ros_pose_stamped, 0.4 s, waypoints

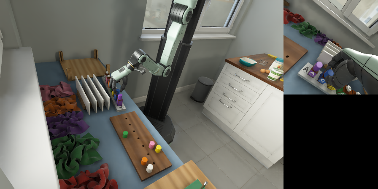R 489 -207 99, 3 -1 -100, 72 -69 3, 16, tips 19 37 148, 31 72 150, 8 71 150, -14 52 67. Base. Camera 1262 152 709, -79 -20 -58, -36 92 17
pose: {position: {x: 0.4895, y: -0.2073, z: 0.0988}, orientation: {x: 0.919, y: 0.393, z: 0.014, w: 0.011}}
gripper: {position: 0.0156}
thumb: {thumb_x: 0.0195, thumb_y: 0.0369, thumb_z: 0.1482}
index: {index_x: 0.0311, index_y: 0.0722, index_z: 0.1498}
middle: {middle_x: 0.0075, middle_y: 0.0712, middle_z: 0.1497}
ring: {ring_x: -0.0139, ring_y: 0.0516, ring_z: 0.0671}
base: {forward: 0.0000, left: 0.0000, turn_left: 0.000}

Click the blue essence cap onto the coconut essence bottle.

pose: {position: {x: 0.4892, y: -0.2073, z: 0.0850}, orientation: {x: 0.919, y: 0.393, z: 0.012, w: 0.010}}
gripper: {position: 0.0008}
thumb: {thumb_x: 0.0224, thumb_y: 0.0658, thumb_z: 0.1371}
index: {index_x: 0.0280, index_y: 0.0565, index_z: 0.1442}
middle: {middle_x: 0.0075, middle_y: 0.0585, middle_z: 0.1440}
ring: {ring_x: -0.0139, ring_y: 0.0516, ring_z: 0.0670}
base: {forward: 0.0000, left: 0.0001, turn_left: 0.000}
